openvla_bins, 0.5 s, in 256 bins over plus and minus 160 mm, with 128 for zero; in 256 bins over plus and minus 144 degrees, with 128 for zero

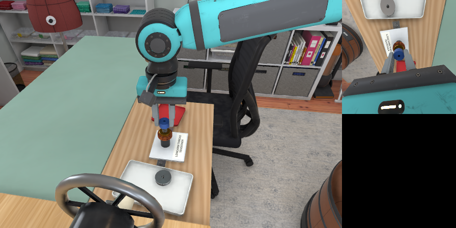R -17 18 585, 2 76 66, -100 -4 7, 27. Camera 1242, -2 -76 -65

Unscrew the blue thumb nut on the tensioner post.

128 128 128 127 88 93 0
